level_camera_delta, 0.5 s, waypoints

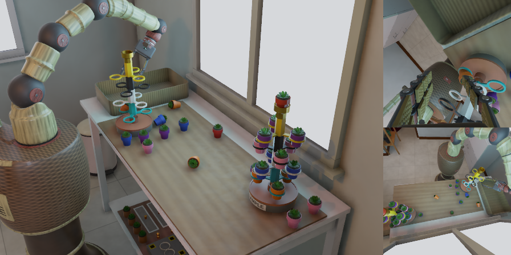R -316 769 1840, -52 73 -45, 84 53 -12, 62. Base. Camera 992, -1 50 87, 100 2 0

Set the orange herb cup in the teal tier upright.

R495551463479434508500 B500500500
